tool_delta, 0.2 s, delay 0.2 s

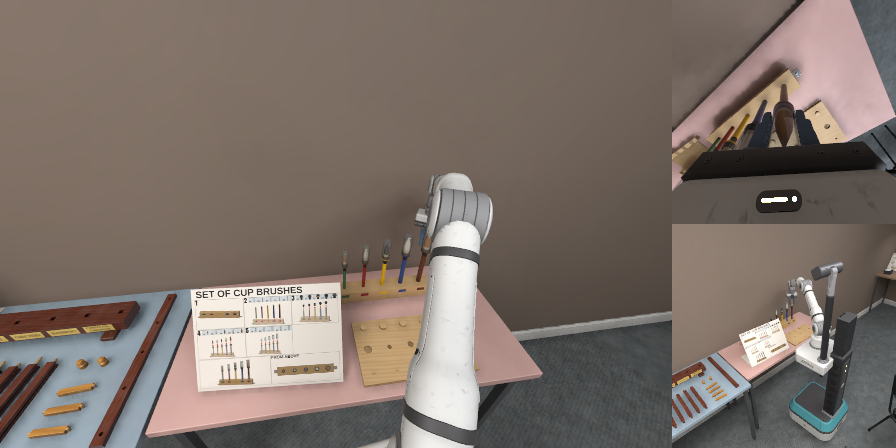R 330 574 728, 0 100 -1, 90 0 -44, 33. Base. Camera 819, 0 56 83, 100 0 0

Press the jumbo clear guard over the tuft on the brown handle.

R500500495500499500467 B500500500
